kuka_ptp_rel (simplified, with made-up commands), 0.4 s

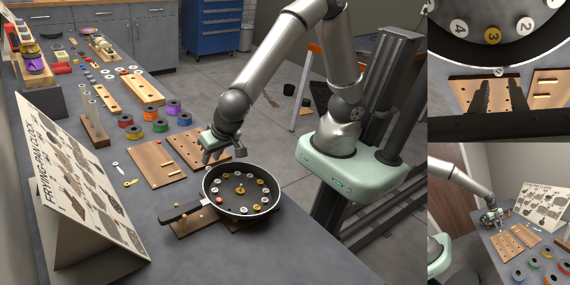R joints 17 25 19 111 -37 50 -68, 515 -89 57, 2 -34 -94, 100 6 0, 30. Torso joints 451. Camera 915 482 600, -48 -67 -57, -84 54 6

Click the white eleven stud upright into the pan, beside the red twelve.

PTP_REL {A1 -0.46, A2 0.83, A3 -0.48, A4 0.12, A5 -0.67, A6 -0.46, A7 1.31}
